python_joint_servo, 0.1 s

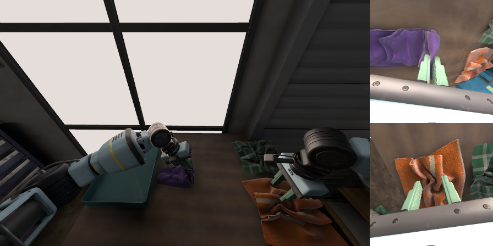R joints 115 72 -96 131 87 -86 -30, 371 -312 132, 0 1 -100, 100 -2 0, 41. L joints 84 22 -68 93 78 -75 60, 493 -14 76, -3 -49 -87, -5 -87 50, 7. Torso joints 429. Base. Head 0 38. Camera 188 0 551, 79 0 -61, 0 -100 0
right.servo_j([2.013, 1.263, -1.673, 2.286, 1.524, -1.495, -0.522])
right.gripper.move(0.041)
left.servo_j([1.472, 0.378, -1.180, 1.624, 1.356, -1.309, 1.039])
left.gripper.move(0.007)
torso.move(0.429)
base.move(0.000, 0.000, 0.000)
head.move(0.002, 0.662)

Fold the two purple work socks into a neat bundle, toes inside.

right.servo_j([2.010, 1.263, -1.675, 2.285, 1.522, -1.494, -0.523])
left.servo_j([1.373, 0.534, -1.091, 1.701, 1.468, -1.181, 0.926])
left.gripper.move(0.005)
